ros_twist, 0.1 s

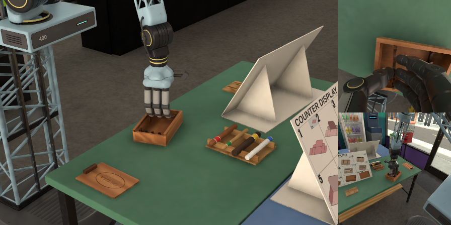R 624 37 61, 0 0 -100, 37 -93 0, 2, tips 0 -14 176, 30 11 178, 0 11 178, -30 10 178. Base. Camera 1597 -1250 893, -52 72 -46, 82 57 -4

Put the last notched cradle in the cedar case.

twist: {linear: {x: -0.008, y: 0.003, z: -0.008}, angular: {x: 0.02, y: -0.03, z: -0.42}}
gripper: {position: 0.000}
thumb: {thumb_x: 0.000, thumb_y: 0.000, thumb_z: 0.000}
index: {index_x: 0.000, index_y: 0.000, index_z: 0.000}
middle: {middle_x: 0.000, middle_y: 0.000, middle_z: 0.000}
ring: {ring_x: 0.000, ring_y: 0.000, ring_z: 0.000}
cmd_vel: {linear: {x: 0.000, y: 0.000}, angular: {z: 0.00}}
